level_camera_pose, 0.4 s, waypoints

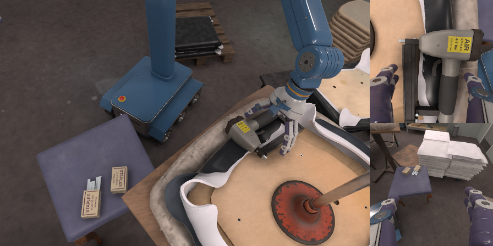R -704 533 746, 27 63 -73, -90 -11 -42, 126, tips 0 -75 146, 12 74 147, -12 74 147. L 271 565 353, -17 97 -15, -57 3 82, 126, tips 0 75 145, 12 -74 147, -12 -74 147. Camera 1479, 5 84 55, 100 -6 0
R324633437527563427410489458126t500500500i500500500m500500500 L568641338483597485443503582126t500500500i500500500m500500500

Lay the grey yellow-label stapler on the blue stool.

L568645338483597485443503582126
